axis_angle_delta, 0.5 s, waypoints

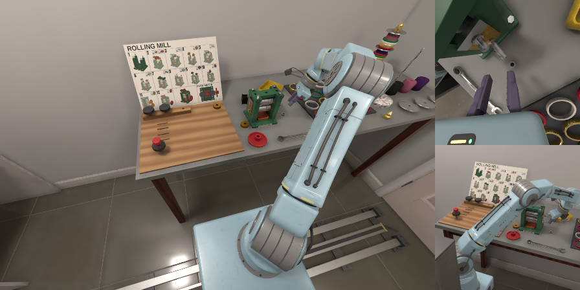R 554 -323 91, 11 40 -91, 86 -49 -11, 27. Base. Camera 14 166 557, 61 -16 -78, -25 -97 0

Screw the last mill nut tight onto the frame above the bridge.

position: 1.1 -0.1 -5.2; rotation: 0.09 -0.49 0.87 14.9; gripper: 2.8
